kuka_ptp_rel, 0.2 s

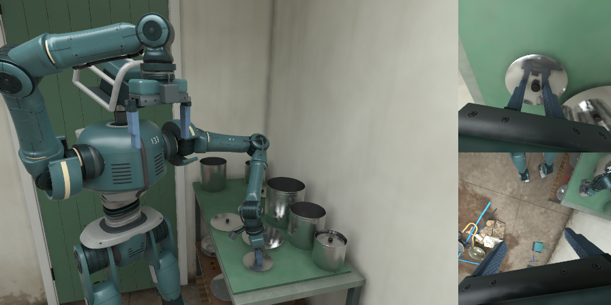R joints 154 14 -124 72 -30 102 -135, 407 -89 1385, 0 0 -100, 0 100 0, 110. L joints 81 63 -121 113 -124 60 -65, 371 326 834, 12 13 -98, -77 64 -1, 32. Torso joints 472. Base. Camera 918 -407 1536, -67 68 -30, 71 70 2

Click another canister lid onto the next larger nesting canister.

R: PTP_REL {A1 -0.16, A2 -0.13, A3 -0.02, A4 -0.24, A5 -0.03, A6 0.05, A7 -0.09}
L: PTP_REL {A1 -0.10, A2 -0.17, A3 0.01, A4 -0.27, A5 0.10, A6 -0.12, A7 -0.08}
